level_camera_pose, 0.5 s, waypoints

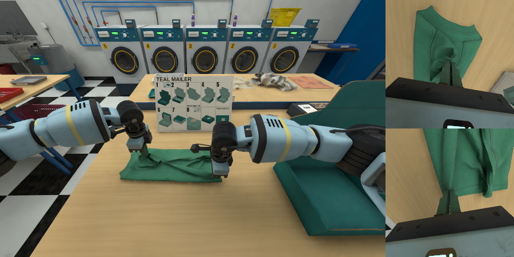R 88 473 258, -1 100 0, 0 0 100, 4. L -208 455 345, -1 100 0, 0 0 100, 2. Base. Head 0 42. Camera 513, 0 67 74, 100 0 0
R522618315499600500500500600004 L448614336499600500500500600002 B500500500 E500500

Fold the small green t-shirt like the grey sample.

R522618313499600500500500600000 L448614335499600500500500600005
